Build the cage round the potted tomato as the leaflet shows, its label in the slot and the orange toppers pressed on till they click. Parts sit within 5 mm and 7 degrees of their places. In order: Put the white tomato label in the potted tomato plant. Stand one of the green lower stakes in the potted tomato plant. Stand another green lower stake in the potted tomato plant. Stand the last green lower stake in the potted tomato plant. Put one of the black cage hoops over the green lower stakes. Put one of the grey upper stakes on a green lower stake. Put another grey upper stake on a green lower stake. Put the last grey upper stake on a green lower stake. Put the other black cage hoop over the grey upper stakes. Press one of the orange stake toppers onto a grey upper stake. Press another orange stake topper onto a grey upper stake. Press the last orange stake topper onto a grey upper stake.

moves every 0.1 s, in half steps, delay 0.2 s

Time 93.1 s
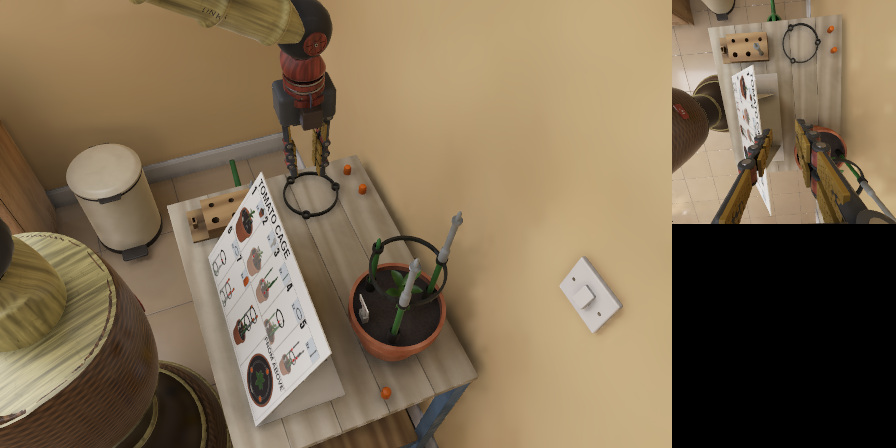C555 R495690415501600499595499532034e416566370

R433554577503500503500
R436562575
R439566574
R441574568
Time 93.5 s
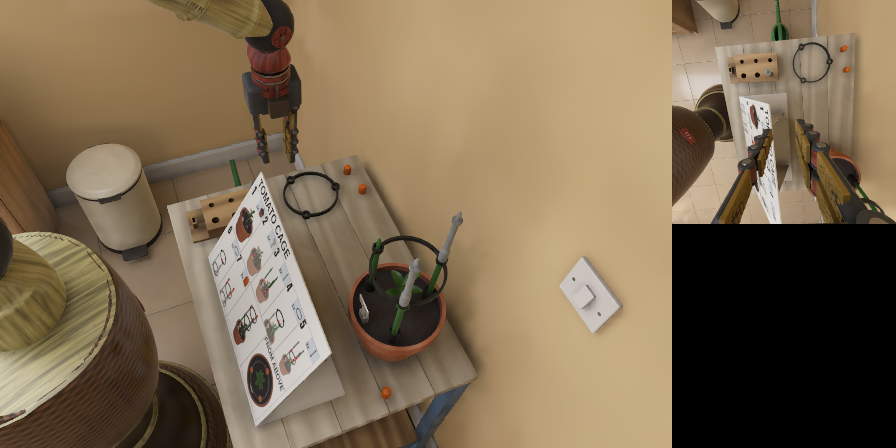C555 R483699429500600499595500532034e415568375

R446582562
R455590552
R461600544
R472606534
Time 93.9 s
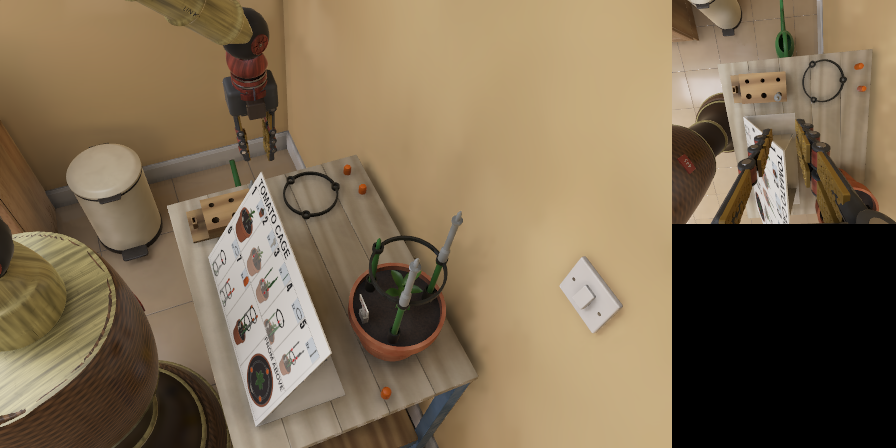C555 R470718444500600499595500532034e418576389

R482612521
R491608509
R497596503
R499574497
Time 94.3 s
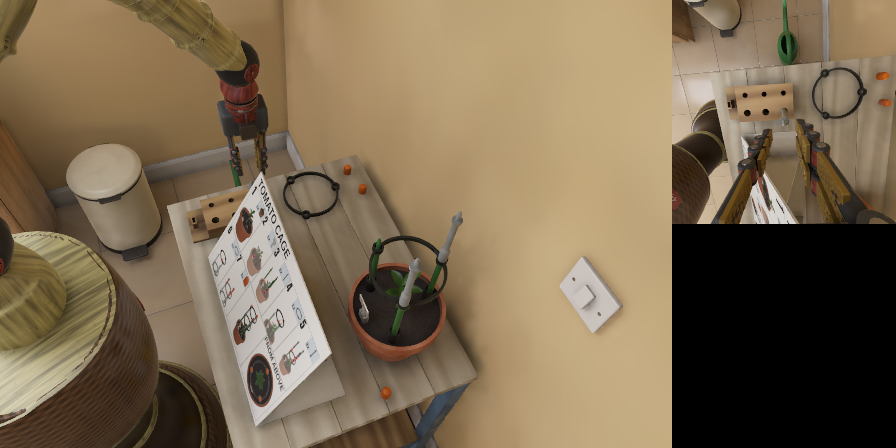C555 R466740450500600499595501532034e424587401

R502548496
R502526496
R502510496501500498500
hold
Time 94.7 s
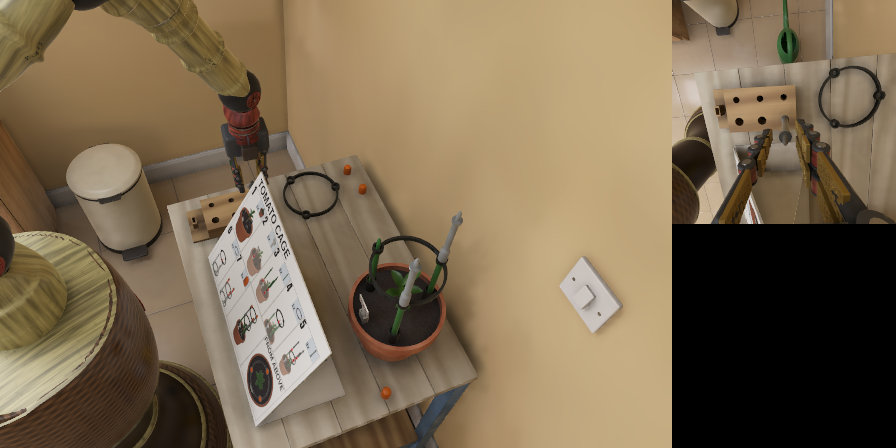C555 R465752450499600500595501532034e428594406

hold
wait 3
R502496496
hold
R502496496
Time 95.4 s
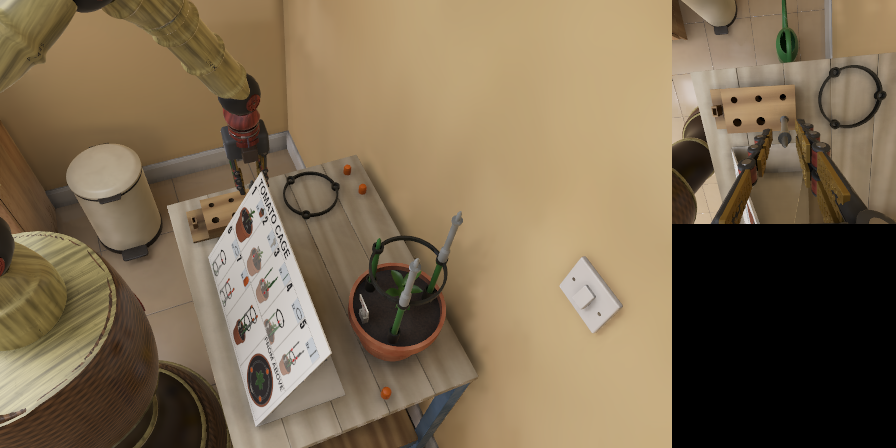C555 R466752450500600500595500532034e429594406

hold
hold
R501496498500500500466
hold
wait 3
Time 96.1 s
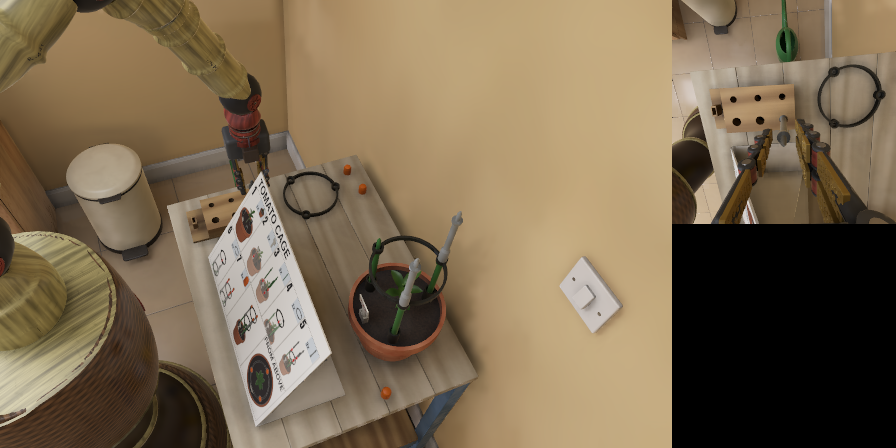C555 R466752449500600500595500532034e429594406

hold
hold
hold
hold
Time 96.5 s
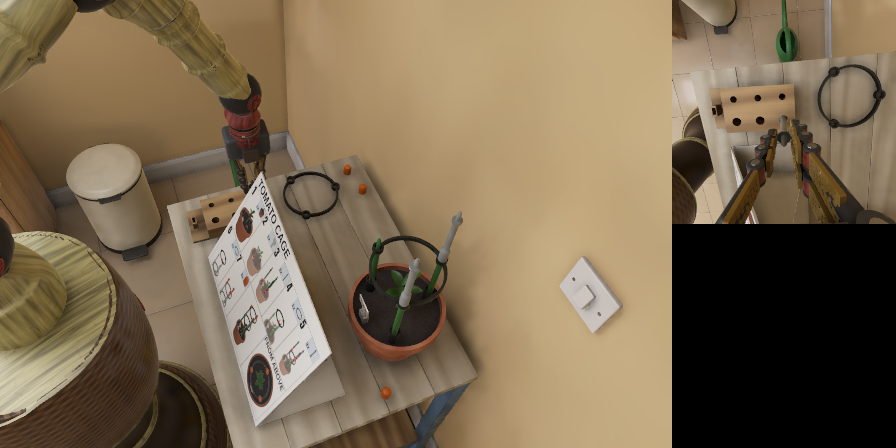C555 R466752449500600500595500532017e429594406

hold
hold
hold
R499490497
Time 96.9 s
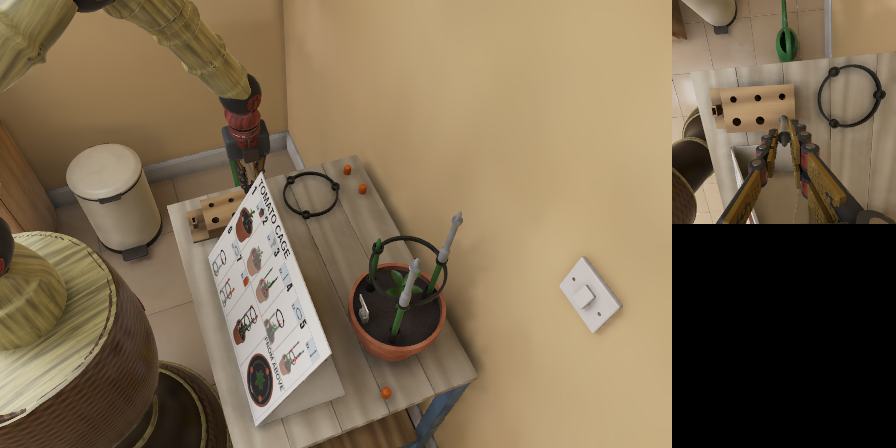C555 R466752449500600500595500532016e429594406

R499478497
R499460497
R500446496
R511436494
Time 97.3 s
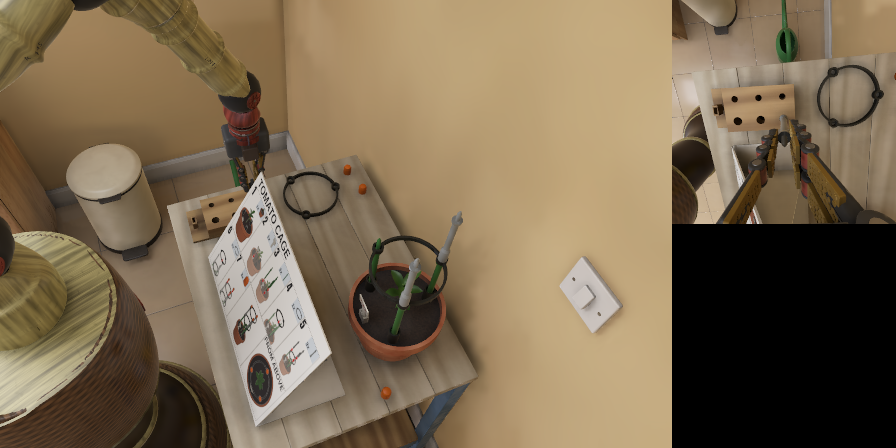C555 R466750450500600500595500532016e428593405

R530432491
R552430486
R571426479
R581424470
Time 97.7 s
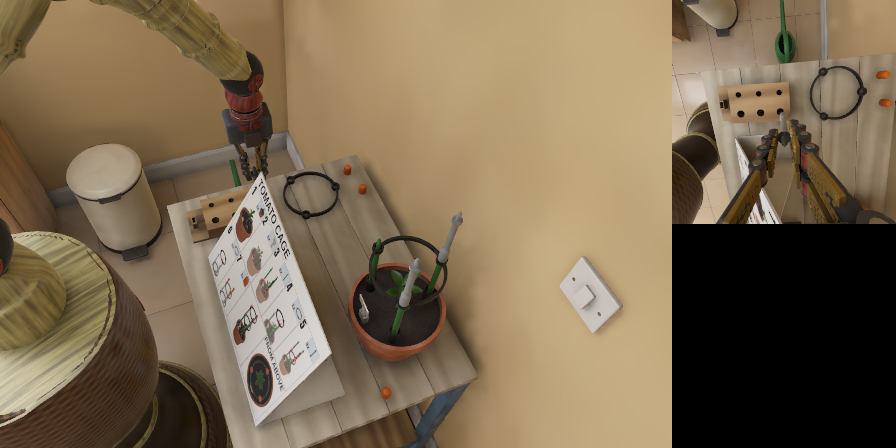C555 R471736448500600500595500532016e426585398

R583422465
R581424460
R579426454
R577426451
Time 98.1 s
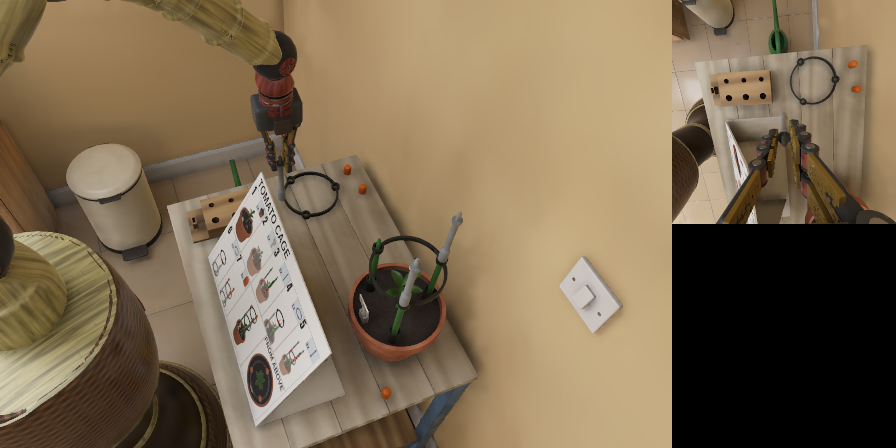C555 R488721442500600500595500532016e428581390

R576426446
R574426443
R571428440
R566430435
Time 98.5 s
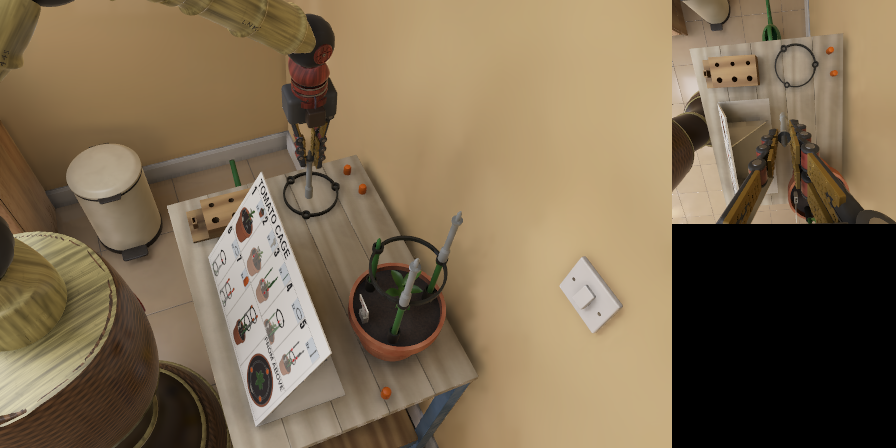C555 R503707432500600500595500532016e431578383

R563430432
R560430428
R557430425
R553434421
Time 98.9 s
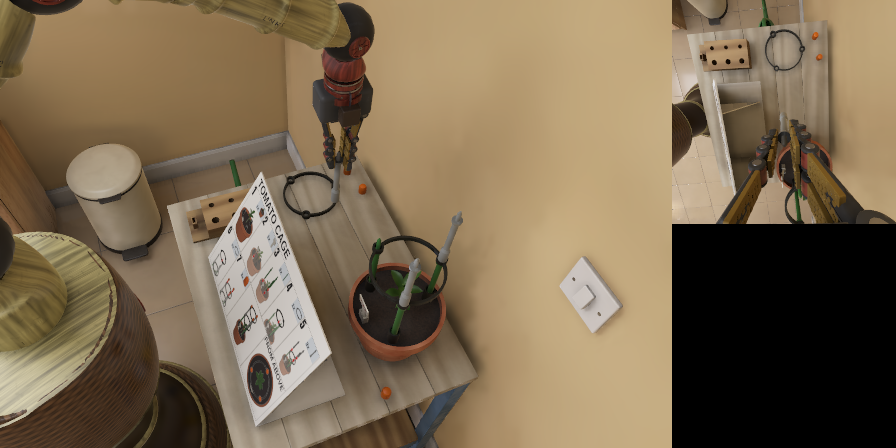C555 R517693419500600500595500532016e433575376

R548436416
R544438415
R540440410
R533448412
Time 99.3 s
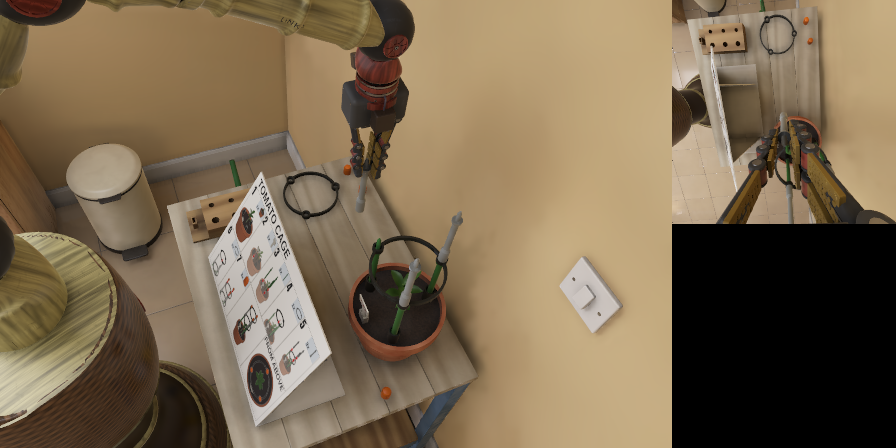C555 R527680402500600500595500532016e434573368

R523460418
R515478437
R507494459
R502504481
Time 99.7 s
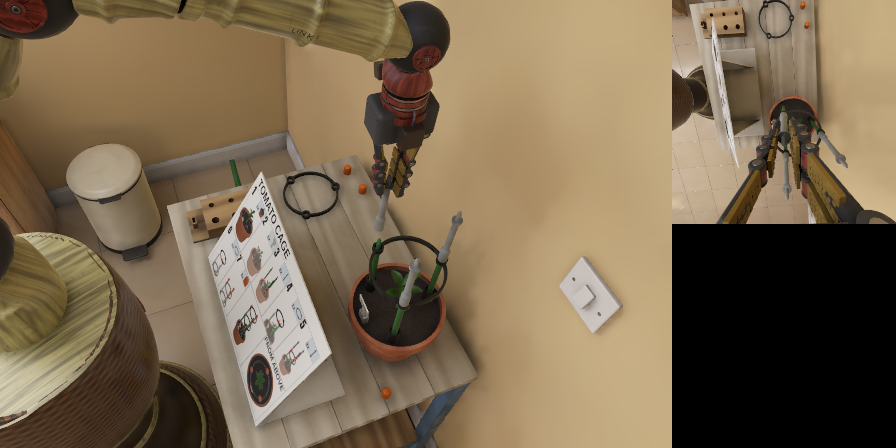C555 R533673386500600500595500532016e435572362

hold
R496498498
hold
hold
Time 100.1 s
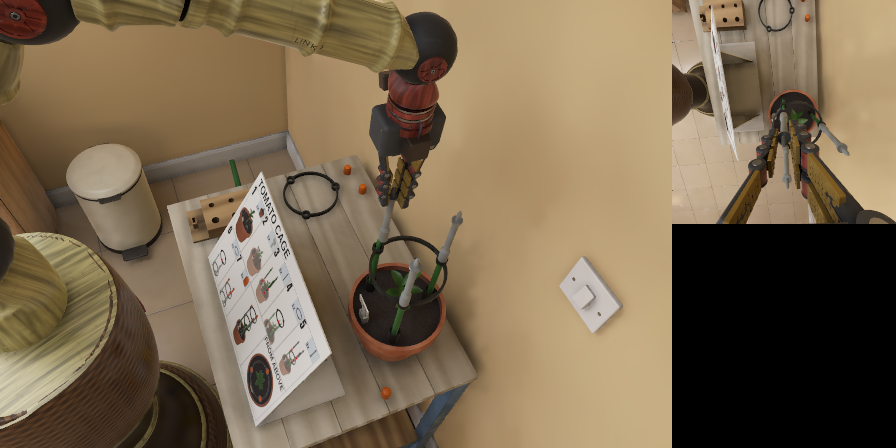C555 R534674383500600500595500532016e436572361

hold
hold
R495496502
R494496504
hold
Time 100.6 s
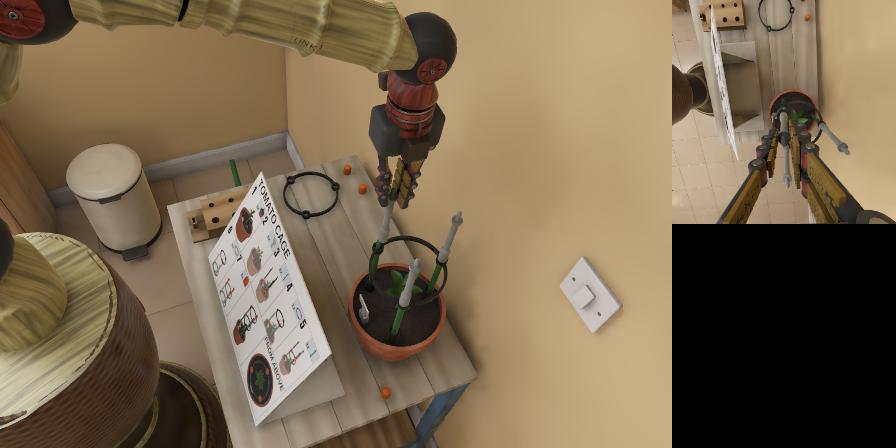C555 R534674383500600500595500532016e435572361

hold
hold
R495500506
R494504513
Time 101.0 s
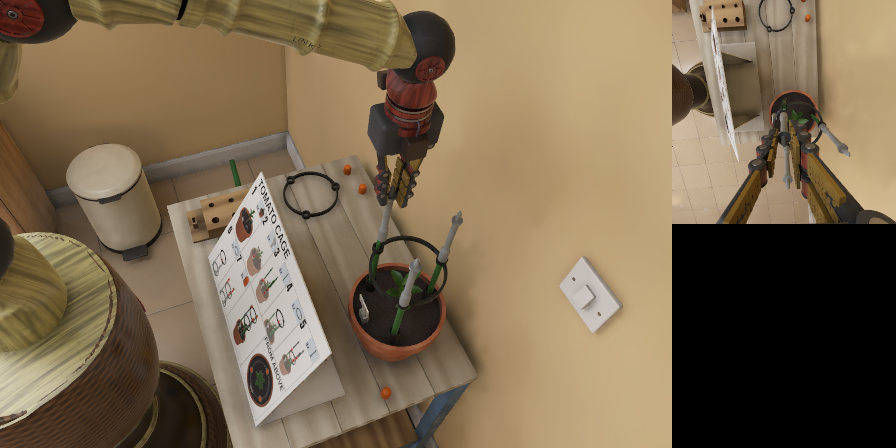C555 R534674383500600500595500532016e435572361

R494516513
R496524509
R496528505
R497526503
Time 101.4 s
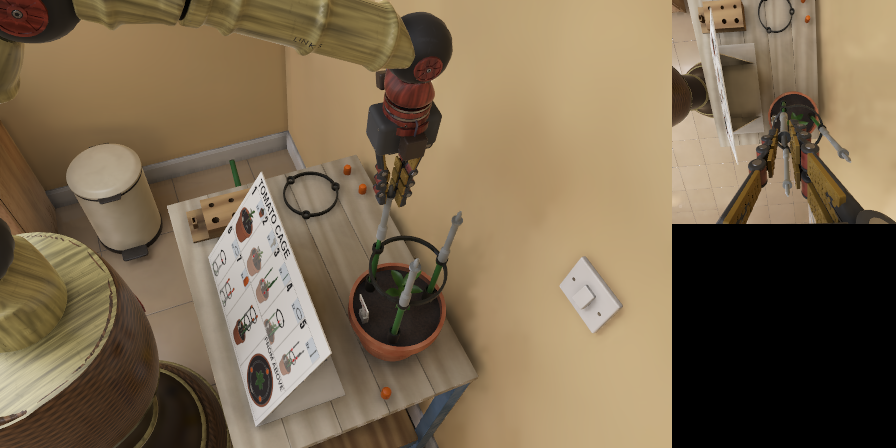C555 R533677386500600500595500532016e436573362

R496528500
R496528500
R498522499501500498500
R498514499
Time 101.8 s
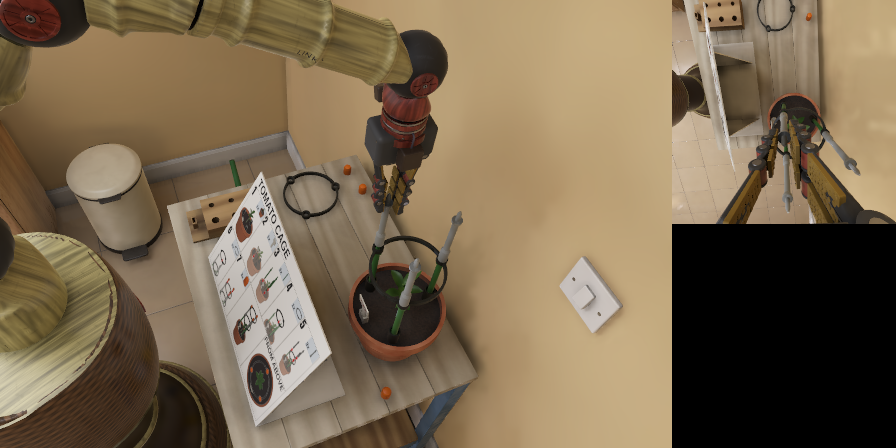C555 R533683386500600500595500532016e438574363

R496506498
R496500500
hold
hold
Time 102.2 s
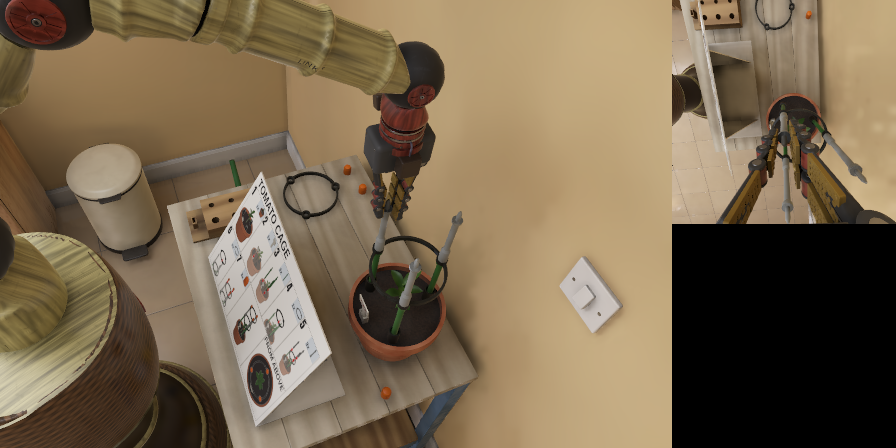C555 R533686386500600500595500532016e438575363

hold
R496498500500500500516
hold
hold
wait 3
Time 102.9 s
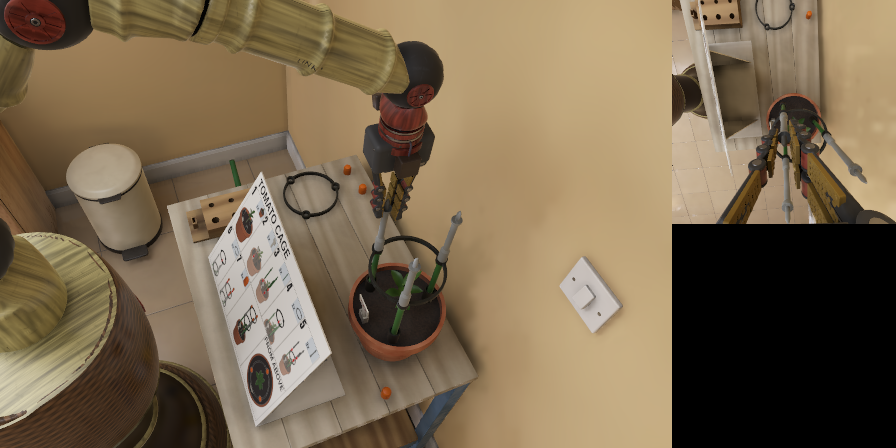C555 R533686386500600500595500532016e438575363

hold
hold
R498488499
R498476499
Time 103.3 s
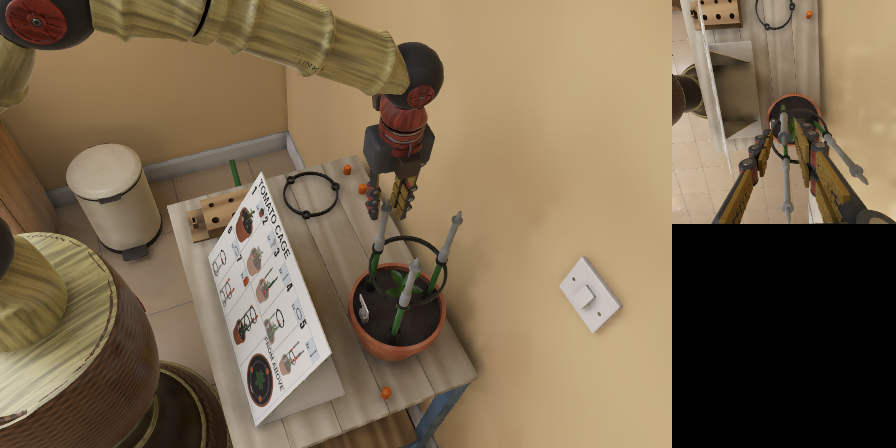C555 R533686386500600500595500532032e438575363

R498460499
R496446500
R494448508
R489466524
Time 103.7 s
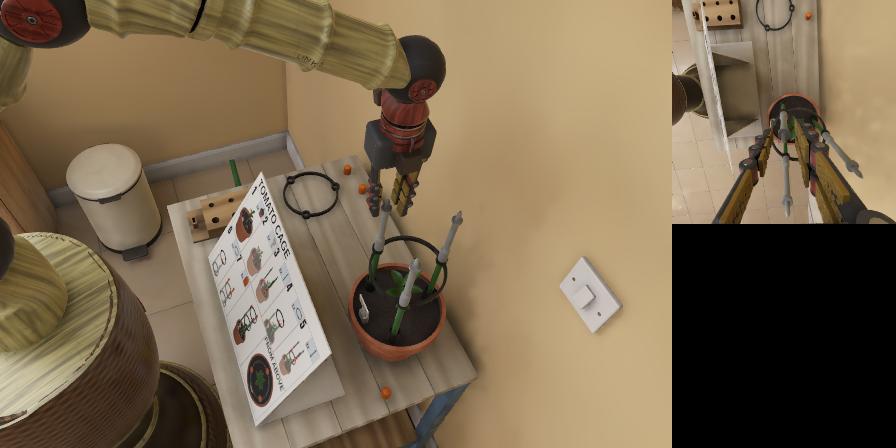C555 R533681386500600500595500532032e436573362

R483496547
R475522570
R467544584
R461558588
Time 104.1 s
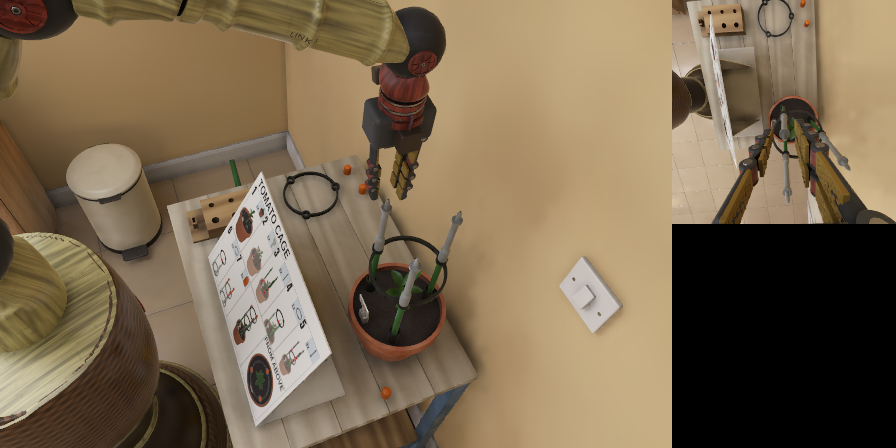C555 R531676392500600500595500532032e435573366

R460564585502498501500
R460568581
R460574576
R456576575
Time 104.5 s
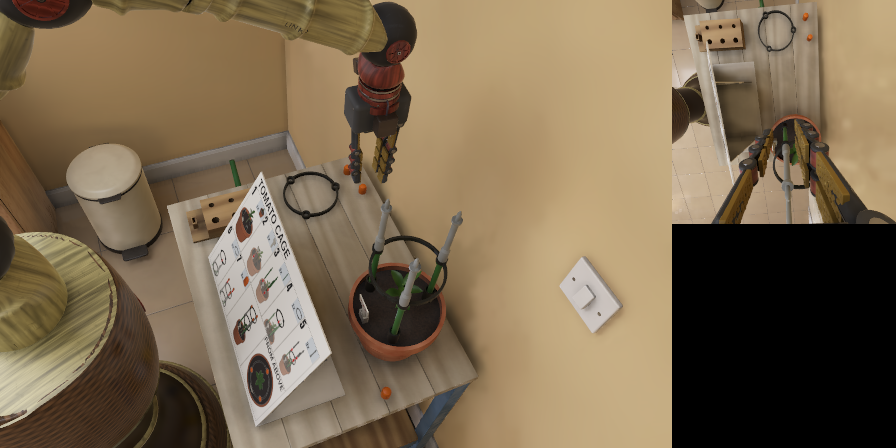C555 R524689410500600500594500533032e436576373

R455578572500498500500
R456578570
R455582567
R456582566503498499500
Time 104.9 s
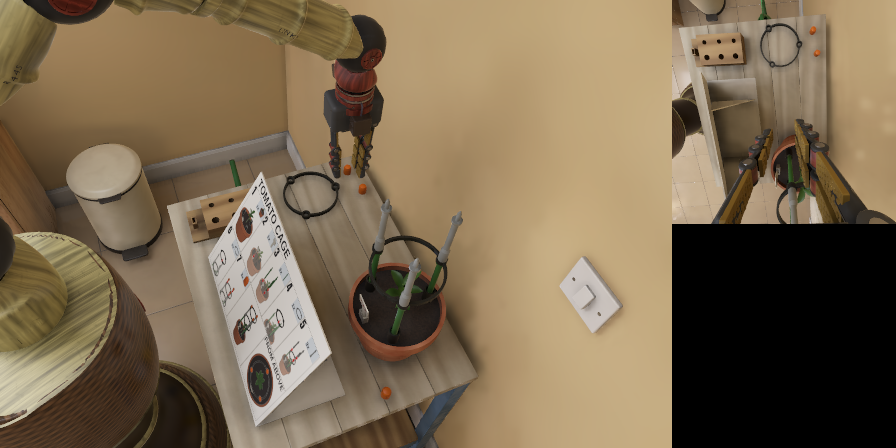C555 R517703423500600499594501533032e437580380

R455584561
R456584559
R455586557
R453586556
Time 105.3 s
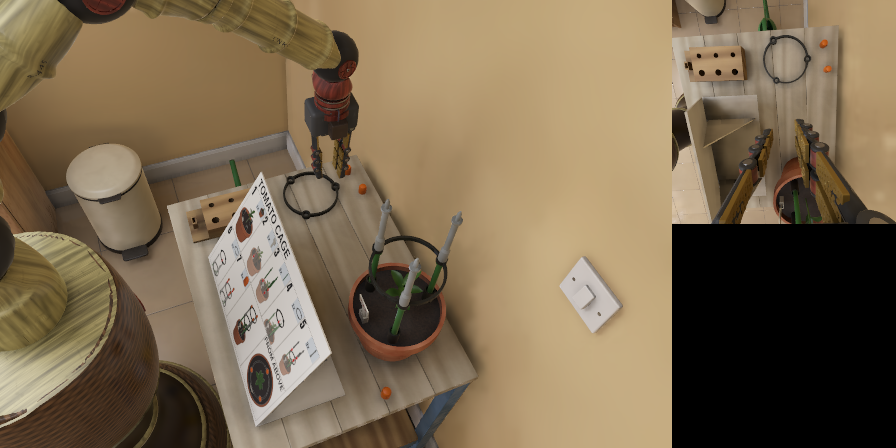C555 R508720436500600499594501535032e439586389

R454588554503498499500
R455590552
R454590550
R453592547
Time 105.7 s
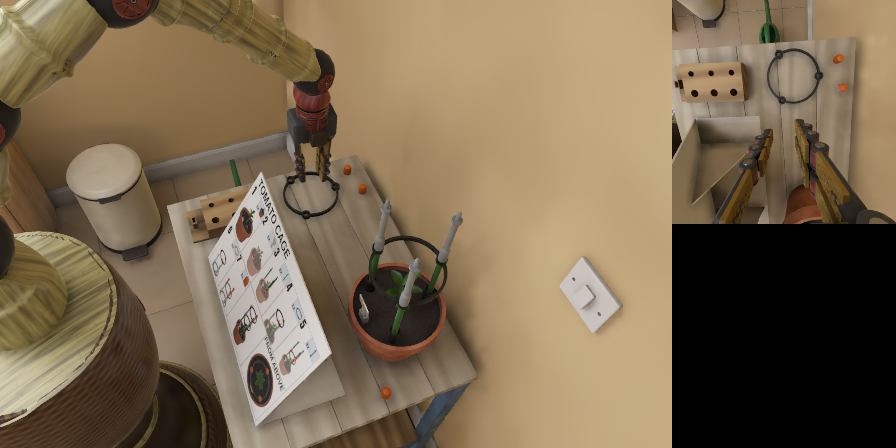C555 R498741449500600499593500536032e441598402

R455594543502498501500
R456594540
R461590533
R469580526
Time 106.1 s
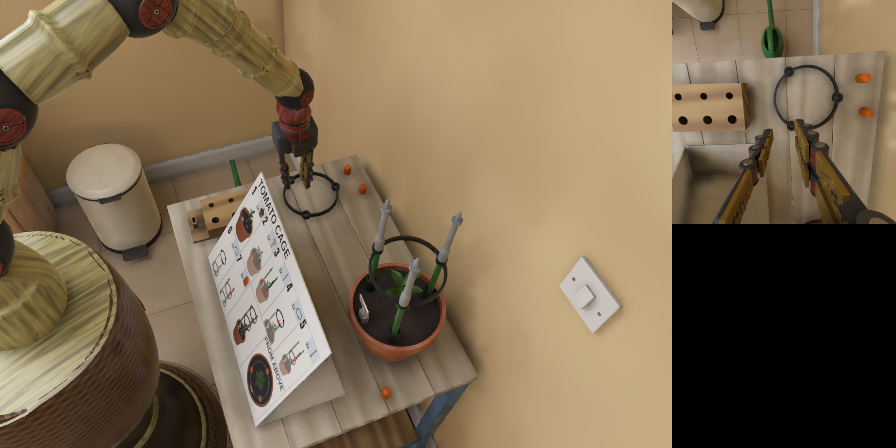C555 R490758458500600499593501536032e442607410

R481564513
R491542505
R498524499
hold
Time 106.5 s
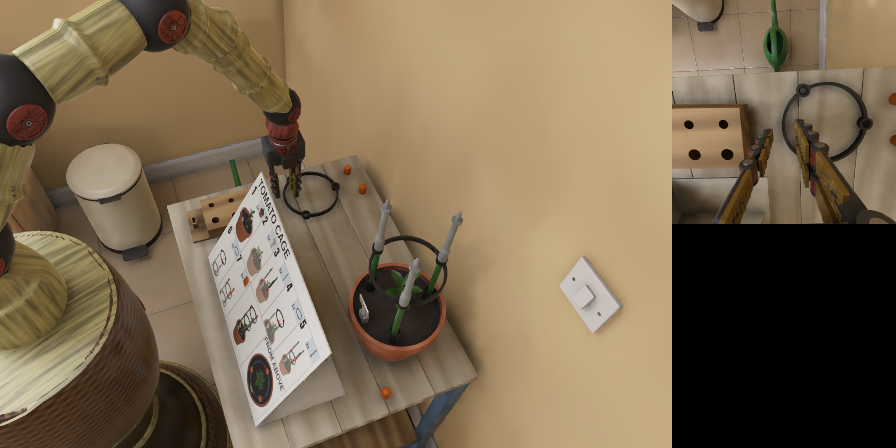C555 R483776464499600499593501537032e443620419

hold
hold
hold
hold
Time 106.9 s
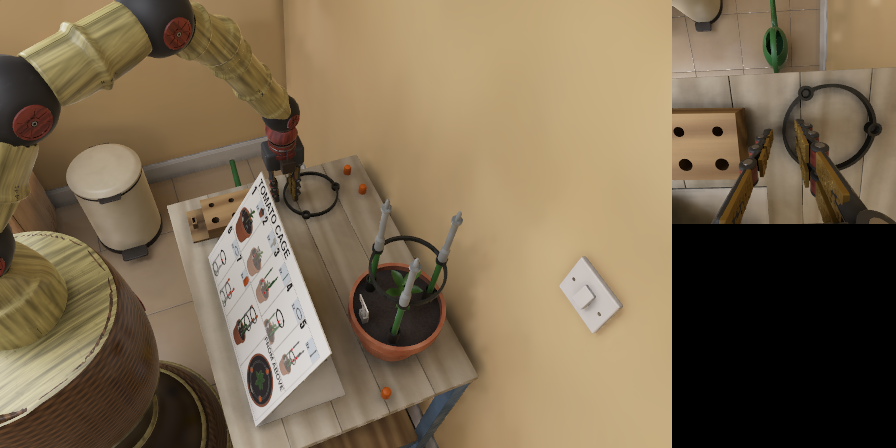C555 R483778464500600500593500536032e444621419

hold
R502498496
R502496495
R502496495
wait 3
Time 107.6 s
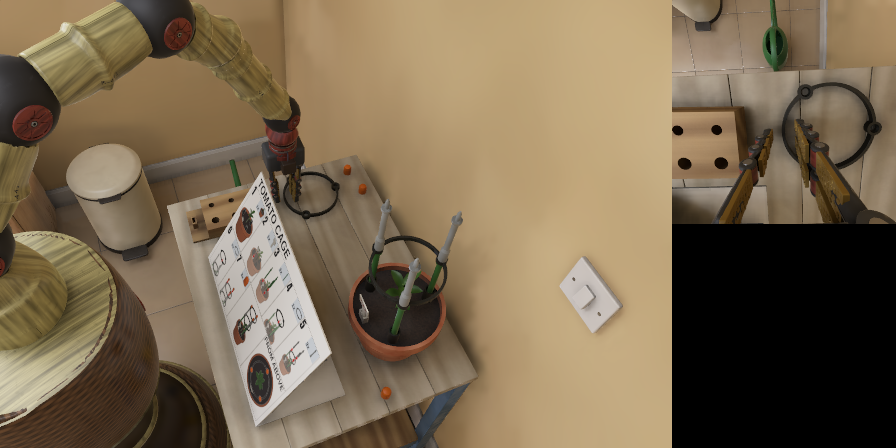C555 R484778464500600500593500536032e444621419

R501508498500500500468
R501516498
R499518497
R501510498501500498500
hold
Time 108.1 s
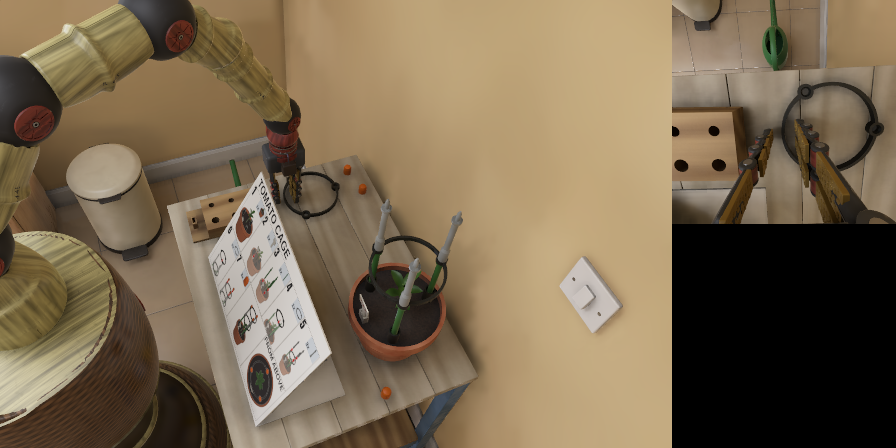C555 R484780464499600500593501536032e444623420

hold
hold
hold
hold
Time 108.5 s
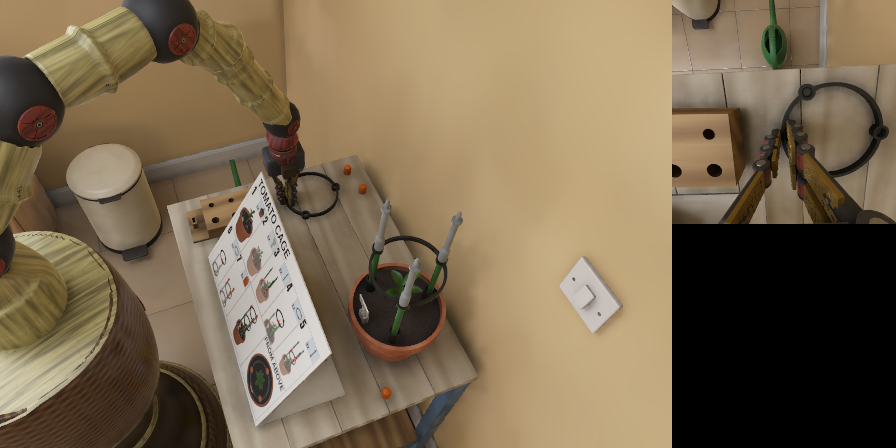C555 R484782464500600500593500536009e445624420

hold
hold
R499494497
R499482497
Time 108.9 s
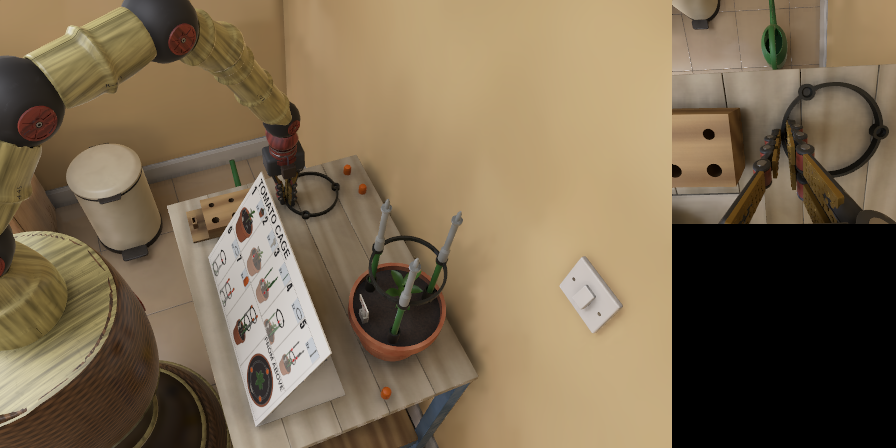C555 R484782464500600500593500536008e445624420

R499466497
R503436493
R507412484
R514392473
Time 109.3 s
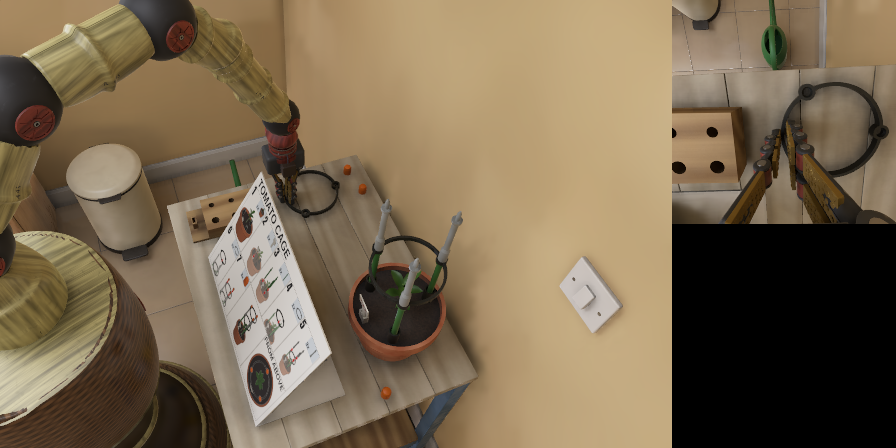C555 R484778464500600500593500536008e443619418

R514388464
R517386462
R519386458
R520388456
